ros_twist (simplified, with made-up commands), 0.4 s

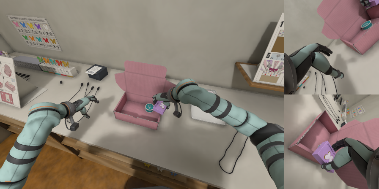R 502 -138 935, 20 -16 -97, 61 79 0, 52, tips 12 7 105, 17 71 105, 3 72 105. L 496 210 939, 29 -14 -95, -86 40 -32, 70, tips 12 2 105, 17 -81 105, 4 -80 105. Base. Camera 147 -7 1369, 71 -6 -70, -7 -100 1

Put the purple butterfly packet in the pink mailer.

right_twist: {linear: {x: 0.050, y: 0.281, z: -0.005}, angular: {x: -0.01, y: 0.00, z: 0.55}}
right_gripper: {position: 0.037}
right_thumb: {thumb_x: 0.000, thumb_y: 0.000, thumb_z: 0.000}
right_index: {index_x: 0.000, index_y: 0.000, index_z: 0.000}
right_middle: {middle_x: 0.000, middle_y: 0.000, middle_z: 0.000}
left_twist: {linear: {x: -0.001, y: 0.001, z: 0.000}, angular: {x: 0.00, y: 0.00, z: 0.00}}
left_gripper: {position: 0.070}
left_thumb: {thumb_x: 0.000, thumb_y: 0.000, thumb_z: 0.000}
left_index: {index_x: 0.000, index_y: 0.000, index_z: 0.000}
left_middle: {middle_x: 0.000, middle_y: 0.000, middle_z: 0.000}
cmd_vel: {linear: {x: 0.000, y: 0.000}, angular: {z: 0.000}}
